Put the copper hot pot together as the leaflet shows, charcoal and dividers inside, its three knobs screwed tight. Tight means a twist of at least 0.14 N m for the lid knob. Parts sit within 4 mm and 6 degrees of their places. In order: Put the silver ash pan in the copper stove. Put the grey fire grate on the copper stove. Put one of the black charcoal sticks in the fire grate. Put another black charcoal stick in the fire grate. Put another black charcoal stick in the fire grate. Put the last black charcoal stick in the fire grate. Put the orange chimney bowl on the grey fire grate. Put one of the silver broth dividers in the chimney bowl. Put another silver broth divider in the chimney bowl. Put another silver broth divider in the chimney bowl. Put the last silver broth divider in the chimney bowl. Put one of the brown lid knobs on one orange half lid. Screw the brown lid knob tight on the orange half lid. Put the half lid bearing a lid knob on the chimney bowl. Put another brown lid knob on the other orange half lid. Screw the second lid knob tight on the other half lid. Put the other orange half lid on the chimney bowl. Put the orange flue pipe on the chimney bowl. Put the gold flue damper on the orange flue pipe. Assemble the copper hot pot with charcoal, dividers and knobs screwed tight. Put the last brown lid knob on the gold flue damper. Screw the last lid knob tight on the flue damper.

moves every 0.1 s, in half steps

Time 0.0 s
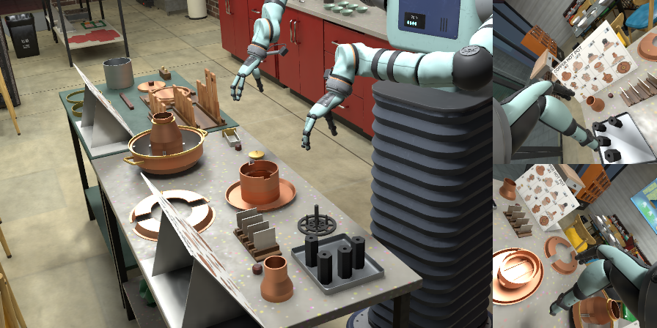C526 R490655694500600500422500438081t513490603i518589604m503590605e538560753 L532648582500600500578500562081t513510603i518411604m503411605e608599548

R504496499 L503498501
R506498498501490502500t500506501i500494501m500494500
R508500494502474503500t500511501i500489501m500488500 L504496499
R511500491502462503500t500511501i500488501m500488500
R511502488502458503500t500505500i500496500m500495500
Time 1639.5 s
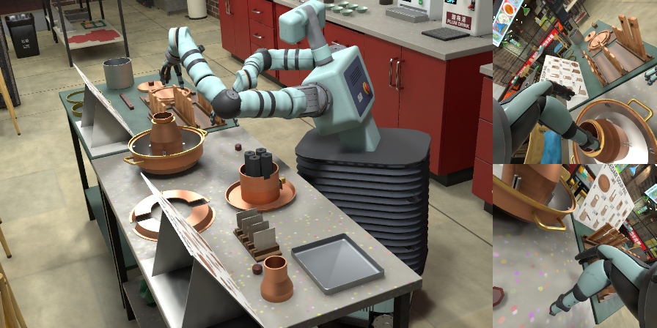C526 R464714783500600500405500532081t513489603i518589604m504590605e506672848 L425660748501600501565500424081t513511603i518411604m503410606e474656679

hold
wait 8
B499501500
B492509499
B482519498
B476525498
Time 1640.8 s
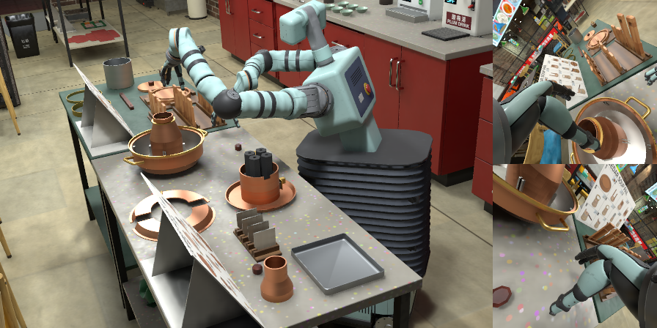C526 R465715779500600499405501532081t513489603i518589604m504590605e508672842 L426661745501600500564499423081t513511603i518411604m503410606e476656674

B478524498
B486515499
hold
hold
hold
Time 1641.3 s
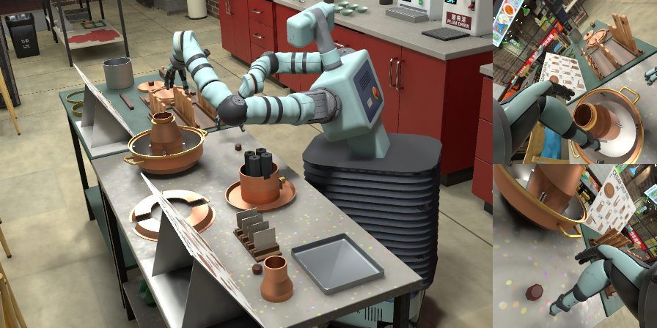C526 R469715770500600500406500533081t513489603i518589604m504590605e512673835 L429661736501600500564500423081t513511603i518411604m503410606e478656667

hold
hold
hold
hold
hold
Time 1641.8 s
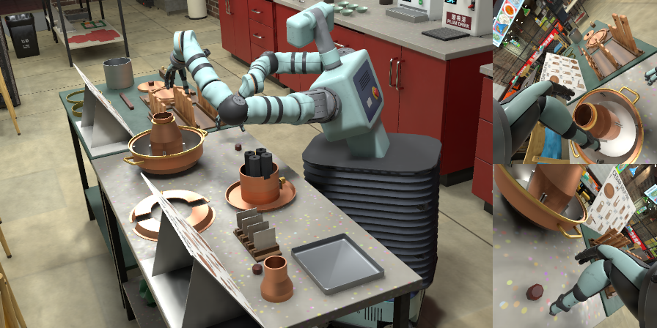C526 R469714769500600500405500533081t513489603i518589604m504590605e512672834 L430660734501600501564500423081t513511603i518411604m503410606e479656666

hold
hold
hold
hold
B501499500
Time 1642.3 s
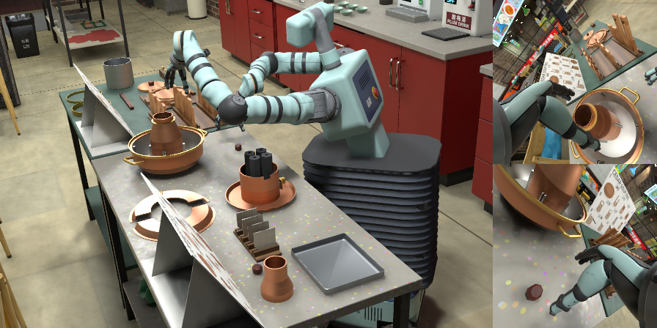C526 R469714770500600500405500533081t513489603i518589604m504590605e512672834 L430660735500600501564500423081t513511603i518411604m503410606e479656666

B507492501
B517482501
B523476502
B522477502
B515485501
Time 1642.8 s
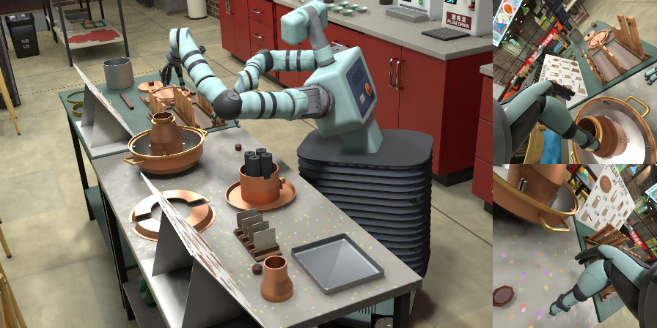C526 R464715782500600499405501532081t513489603i518589604m504590605e507673846 L425661747501600500564499424081t513511603i518411604m503410606e474656678

hold
hold
hold
hold
hold
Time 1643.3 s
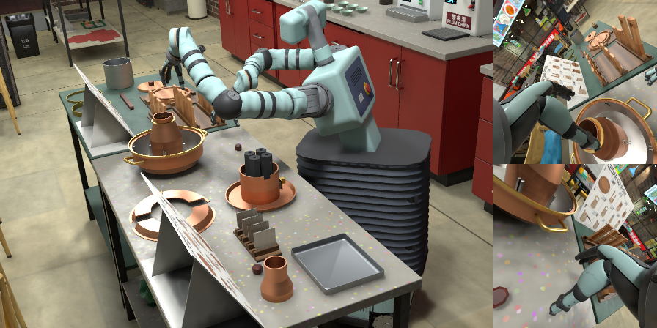C526 R464714782500600500405500532081t513489603i518589604m504590605e506672847 L425660746500600501565500424081t513511603i518411604m503410606e474656679

hold
hold
hold
hold
hold
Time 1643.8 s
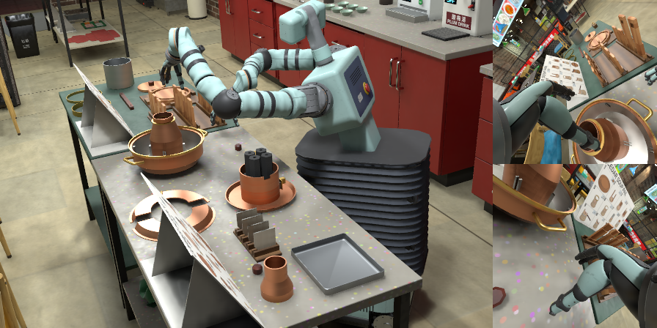C526 R464714782500600500405500532081t513489603i518589604m504590605e506672847 L425660747500600501565500424081t513511603i518411604m503410606e474656679

hold
hold
hold
hold
hold
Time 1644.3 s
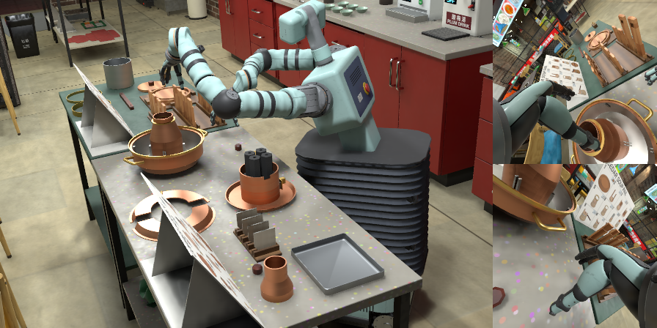C526 R464714782500600500405500532081t513489603i518589604m504590605e506672847 L425660747501600501565500424081t513511603i518411604m503410606e474656679

hold
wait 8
B499501500
B493506500
B483515500
B476522501
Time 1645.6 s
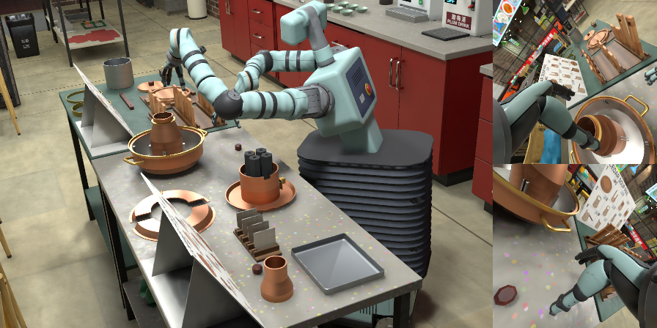C526 R466715777500600499405501532081t513489603i518589604m504590605e508672843 L427661743501600500565499424081t513511603i518411604m503410606e476656674

B477522501
B484515500
hold
hold
hold
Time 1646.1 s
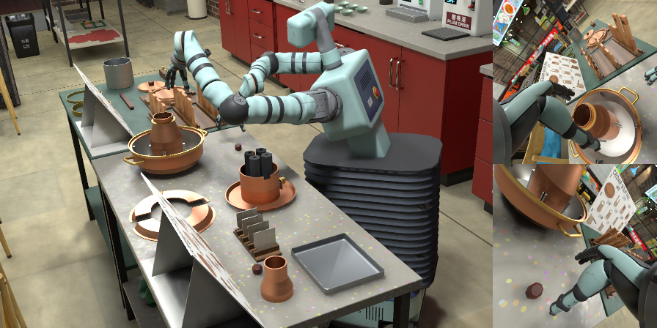C526 R469715770500600499405501532081t513489603i518589604m504590605e512673835 L430661736501600500565499424081t513511603i518411604m503410606e480656666

hold
hold
hold
hold
hold
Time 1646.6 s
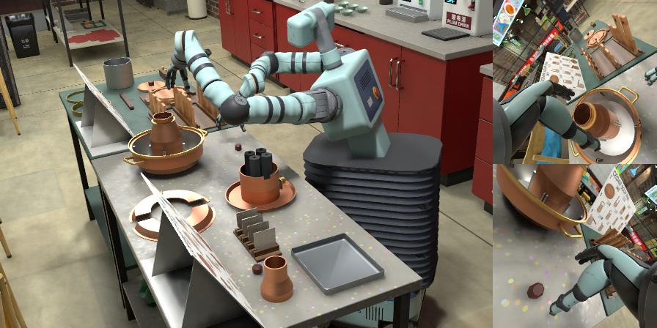C526 R470714769500600500405500532081t513489603i518589604m504590605e512672834 L431660734500600501565500424081t513511603i518411604m503410606e480656666

hold
hold
hold
hold
hold
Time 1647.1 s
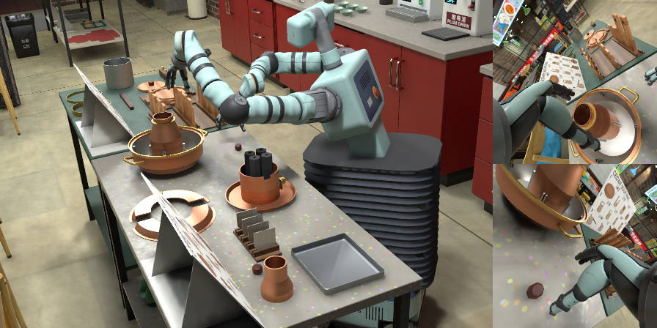C526 R470714769500600500405500532081t513489603i518589604m504590605e512672834 L431660734500600501565500424081t513511603i518411604m503410606e480656666

B503497500
B511489500
B520480500
B524477500
B520481499
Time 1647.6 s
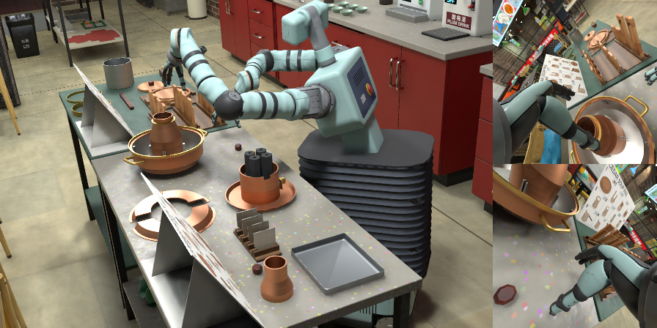C526 R465715782500600499405501532081t513489603i518589604m504590605e508673844 L425661747501600500565499424081t513511603i518411604m503410606e476656676

hold
hold
hold
hold
hold
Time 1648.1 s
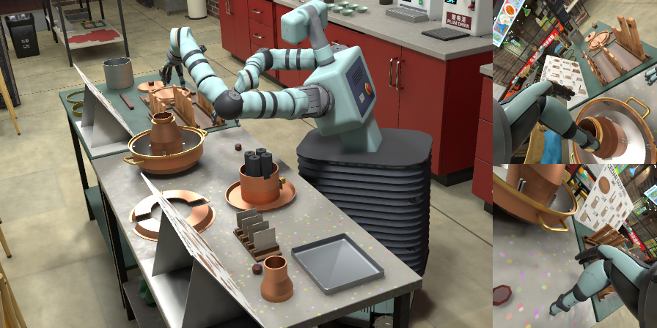C526 R465714781500600500405500532081t513489603i518589604m504590605e507672846 L426660745500600501565501424081t513511603i518411604m503410606e475656678

hold
hold
hold
hold
hold
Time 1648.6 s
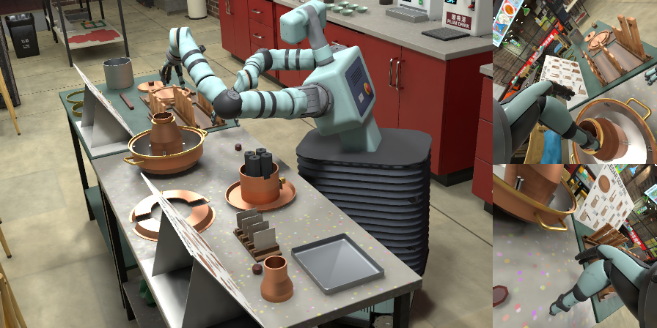C526 R465714782500600500405500532081t513489603i518589604m504590605e507672847 L425660747500600501565500424081t513511603i518411604m503410606e475656678

hold
hold
hold
hold
hold
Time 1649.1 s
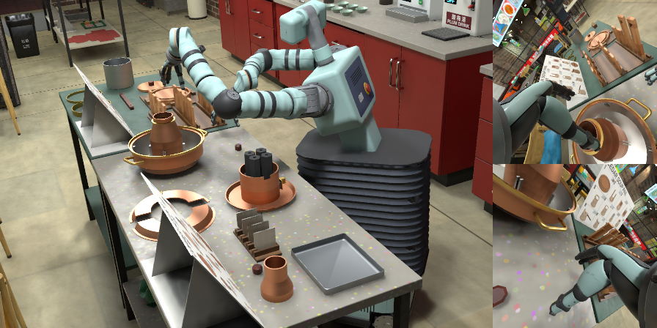C526 R464714782500600500405500532081t513489603i518589604m504590605e507672847 L425660747501600501565500424081t513511603i518411604m503410606e475656678

hold
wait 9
B494506500
B485517500
B478524501
B478524501
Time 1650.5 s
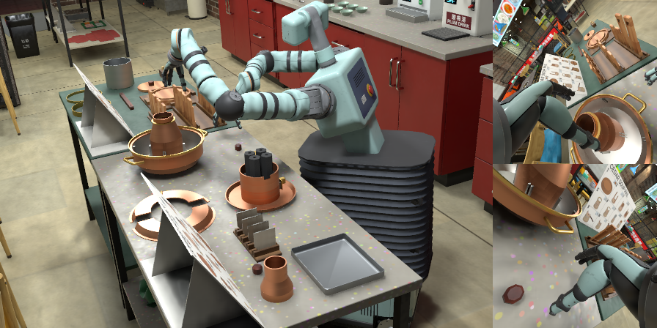C526 R467714774500600499405500532081t513489603i518589604m504590605e510672839 L428660740501600500565500424081t513511603i518411604m503410606e478656670

B485517501
hold
hold
hold
hold
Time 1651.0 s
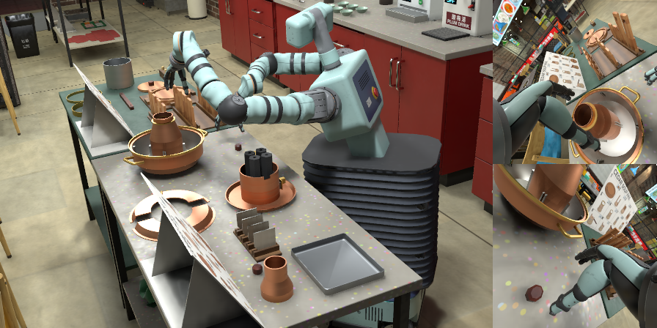C526 R469715769500600499405501532081t513489603i518589604m504590605e512673834 L429661735501600500565499424081t513511603i518411604m503410606e479656665

hold
hold
hold
hold
hold
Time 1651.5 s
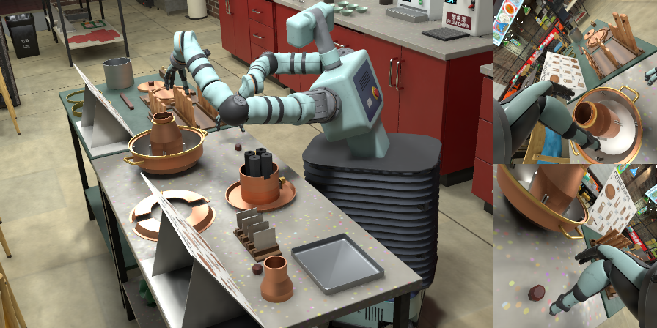C526 R469714768500600500405500532081t513489603i518589604m504590605e512672833 L430660733501600500565500424081t513511603i518411604m503410606e480656665

hold
hold
hold
hold
hold
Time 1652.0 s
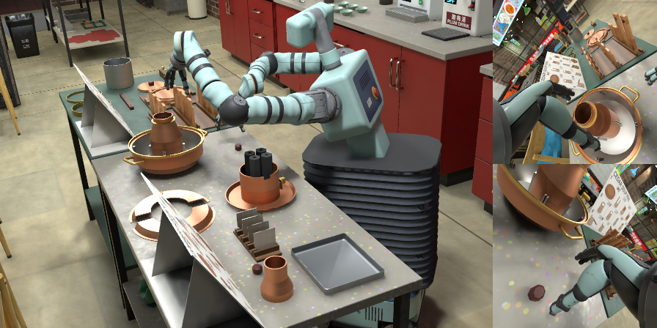C526 R469714768500600500405500532081t513489603i518589604m504590605e511672833 L430660733501600501565500424081t513511603i518411604m503410606e480656665

B504496500
B512487499
B521478499
B524475499
B519479498
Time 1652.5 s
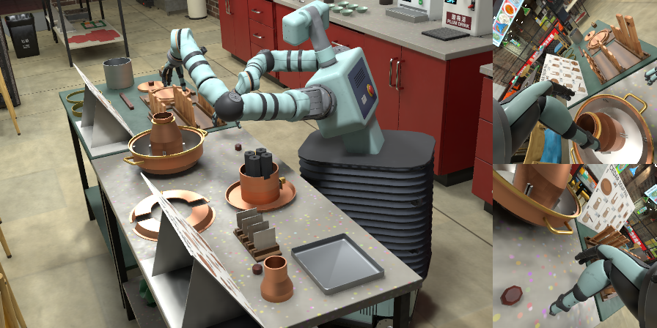C526 R465714780500600500405500532081t513489603i518589604m504590605e508673845 L426661745501600500565500424081t513511603i518411604m503410606e475656676

B509490499
hold
hold
hold
hold
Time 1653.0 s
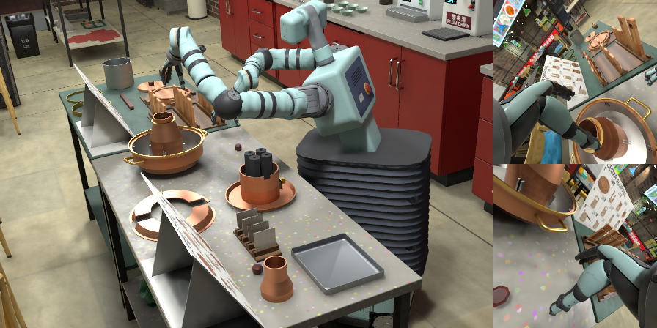C526 R465714781500600500405500532081t513489603i518589604m504590605e507672847 L425660746500600501565501424081t513511603i518411604m503410606e474656679

hold
hold
hold
hold
hold
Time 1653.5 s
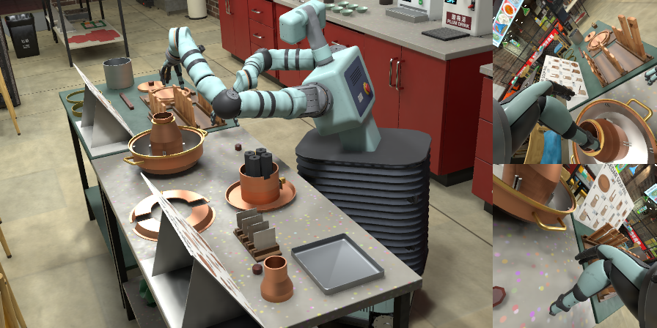C526 R464714782500600500405500532081t513489603i518589604m504590605e507672847 L425660747500600501564500424081t513511603i518411604m503410606e474656679

hold
hold
hold
hold
hold
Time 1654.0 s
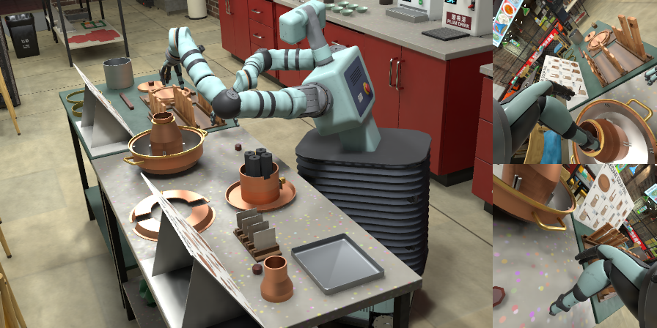C526 R464714782500600500405500532081t513489603i518589604m504590605e507672847 L425660747501600501564500424081t513511603i518411604m503410606e474656679

hold
hold
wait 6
B499501500
B493507500
B484516500
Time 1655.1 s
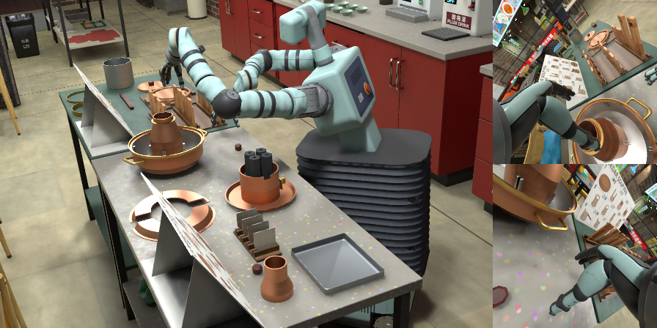C526 R465715781500600499405501532081t513489603i518589604m504590605e507672845 L425661746501600500564499424081t513511603i518411604m503410606e475656677

B478523500
B478522500
B486514500
hold
hold
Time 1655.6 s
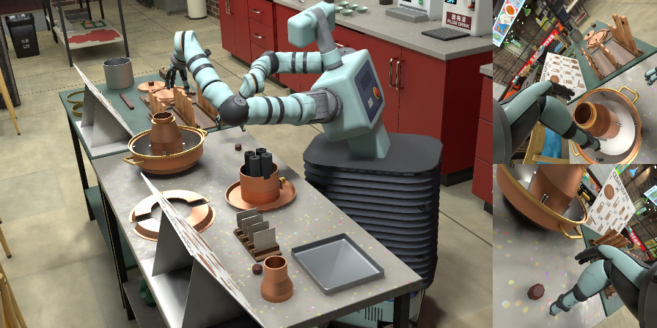C526 R469714769500600500405500532081t513489603i518589604m504590605e512673835 L430660734501600501564500424081t513511603i518411604m503410606e479656666

hold
hold
hold
hold
hold
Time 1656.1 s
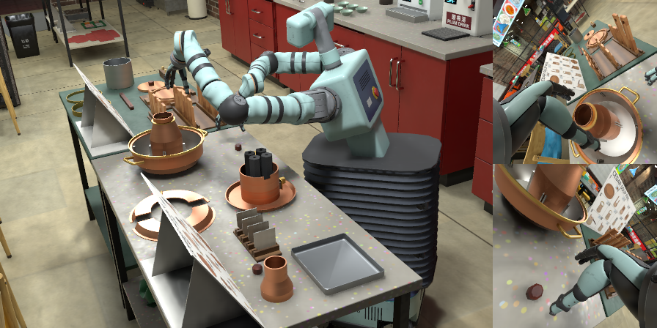C526 R469714769500600500405500532081t513489603i518589604m504590605e512672834 L430660734500600501564500424081t513511603i518411604m503410606e479656666

hold
hold
hold
hold
hold
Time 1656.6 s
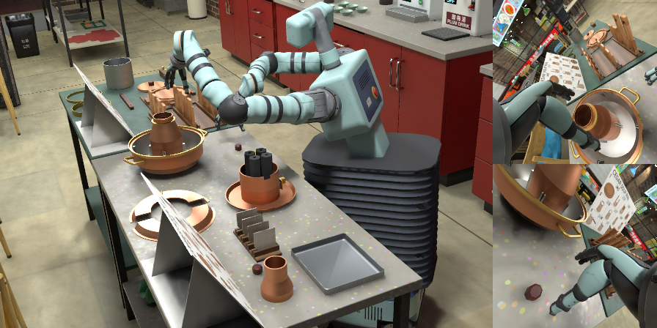C526 R469714770500600500405500532081t513489603i518589604m504590605e512672834 L430660735501600501564500424081t513511603i518411604m503410606e479656666

hold
B506494500
B516484501
B523477502
B523477501
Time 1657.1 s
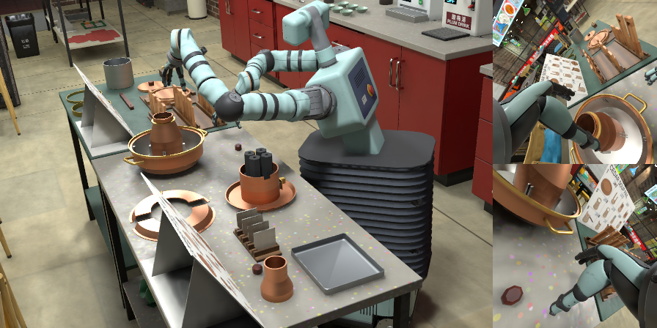C526 R466714777500600500405500532081t513489603i518589604m504590605e508673843 L427660742500600501565500424081t513511603i518411604m503410606e476656674

B516484500
hold
hold
hold
hold
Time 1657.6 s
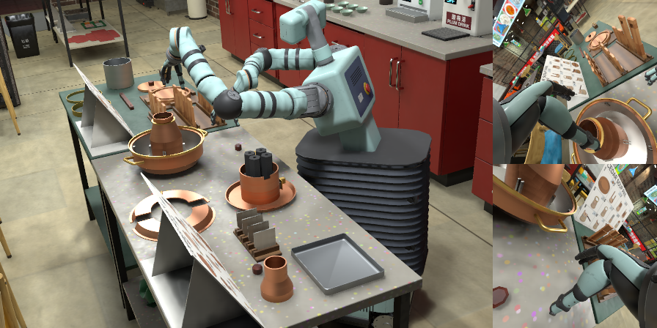C526 R464714781500600500405500532081t513489603i518589604m504590605e506672847 L425660746500600501565501424081t513511603i518411604m503410606e475656678

hold
hold
hold
hold
hold
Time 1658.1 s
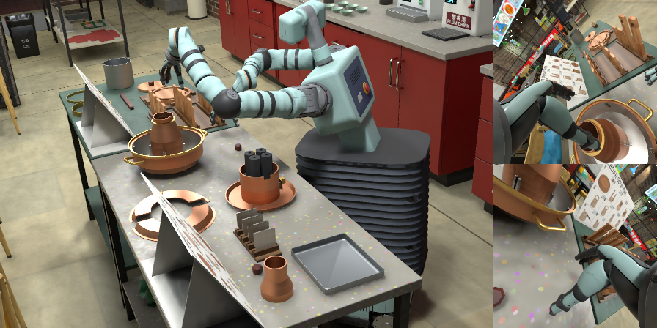C526 R464714782500600500405500532081t513489603i518589604m504590605e506672847 L425660747500600501565500424081t513511603i518411604m503410606e474656679

hold
hold
hold
hold
hold
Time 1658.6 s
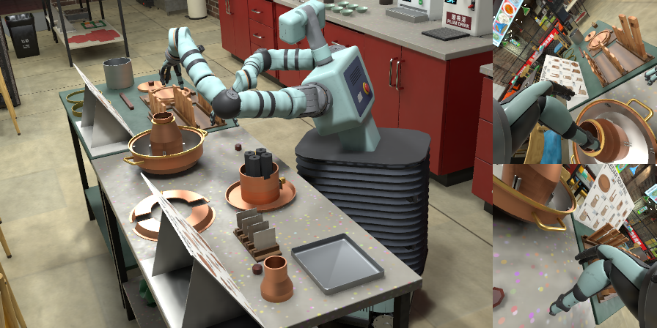C526 R464714783500600500405500532081t513489603i518589604m504590605e506672847 L424660747501600501565500424081t513511603i518411604m503410606e474656679

hold
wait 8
B498503500
B490511500
B481521499
B477526499
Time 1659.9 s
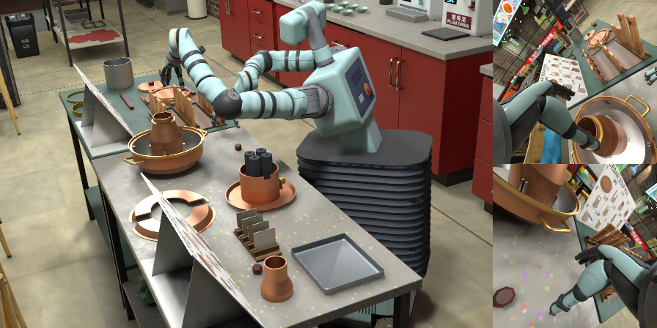C526 R465715780500600499405501532081t513489603i518589604m504590605e508672841 L425661745501600500565499424081t513511603i518411604m503410606e476656673

B480523499
B489513500
hold
hold
hold
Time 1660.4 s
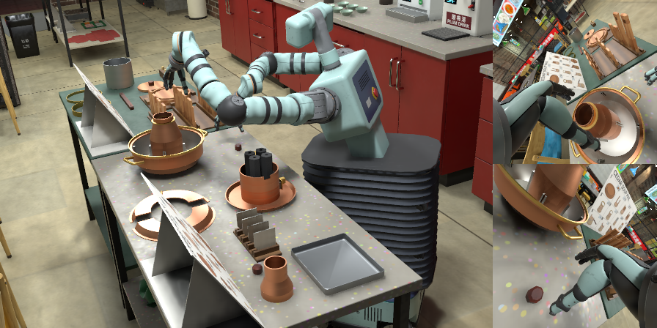C526 R468715770500600499405501532081t513489603i518589604m504590605e511673834 L429661735501600500564499424081t513511603i518411604m503410606e478656666

hold
hold
hold
hold
hold
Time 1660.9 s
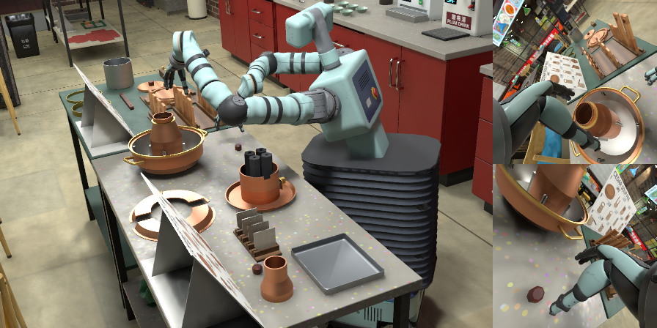C526 R468714769500600500405500532081t513489603i518589604m504590605e511672833 L429660734501600501565500424081t513511603i518411604m503410606e479656665

hold
hold
hold
hold
B501499500
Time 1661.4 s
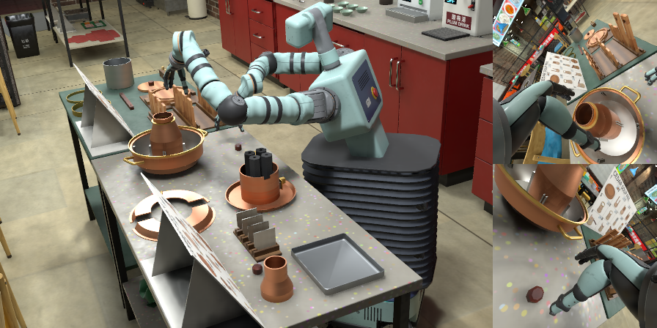C526 R468714769500600500405500532081t513489603i518589604m504590605e511672833 L429660734501600501565500424081t513511603i518411604m503410606e479656665

B506493500
B515482500
B522474500
B522474499
B515482499
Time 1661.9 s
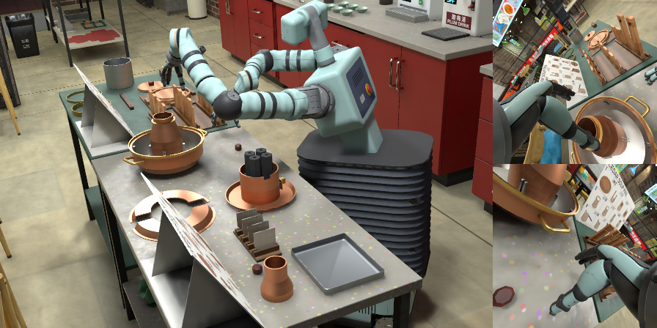C526 R464715782500600499405501532081t513489603i518589604m504590605e507673846 L425661748501600500564499423081t513511603i518411604m503410606e474656678

hold
hold
hold
hold
hold
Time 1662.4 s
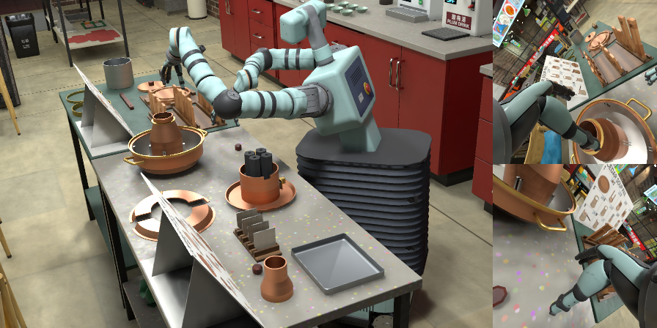C526 R464714782500600500405500532081t513489603i518589604m504590605e507672848 L425660747500600501564500424081t513511603i518411604m503410606e474656679

hold
hold
hold
hold
hold
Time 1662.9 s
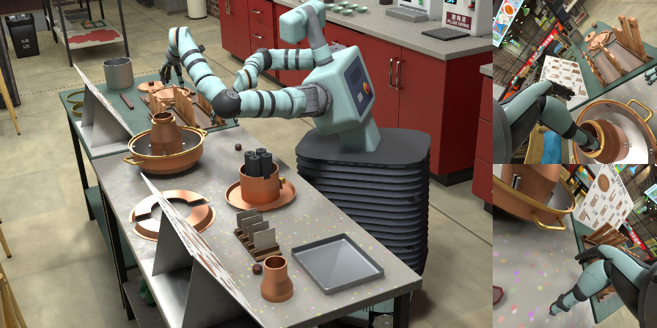C526 R464714783500600500405500532081t513489603i518589604m504590605e507672848 L425660748500600501564500423081t513511603i518411604m503410606e474656679

hold
hold
hold
hold
hold
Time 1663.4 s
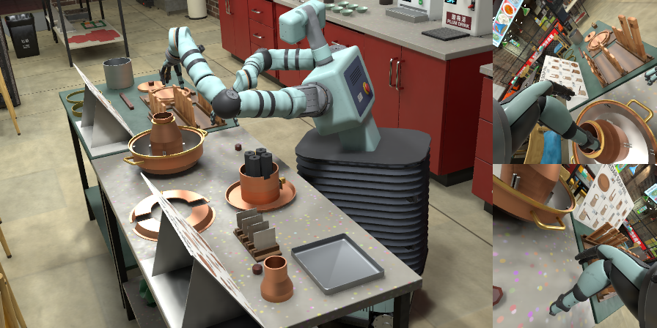C526 R464714783500600500405500532081t513489603i518589604m504590605e507672848 L425660748501600501564500423081t513511603i518411604m503410606e474656680

hold
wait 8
B494506500
B485517501
B477525502
B476527502
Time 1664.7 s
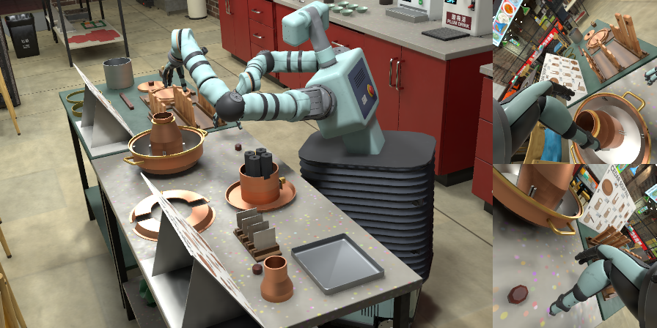C526 R467714775500600499405500532081t513489603i518589604m504590605e509672839 L428660741501600500565500424081t513511603i518411604m503410606e478656671

B482521501
hold
hold
hold
hold
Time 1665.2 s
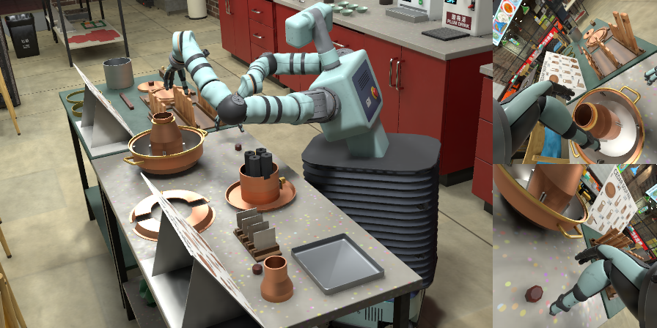C526 R468715769500600499405501532081t513489603i518589604m504590605e511673833 L429661735501600500565499424081t513511603i518411604m503410606e479656665

hold
hold
hold
hold
hold
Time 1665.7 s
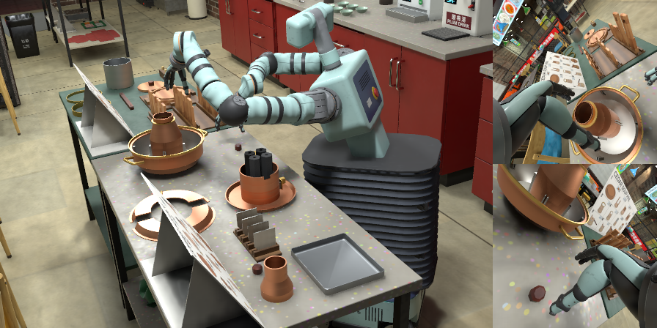C526 R469714768500600500405500532081t513489603i518589604m504590605e511672833 L430660733501600500565500424081t513511603i518411604m503410606e480656664

hold
hold
hold
hold
hold
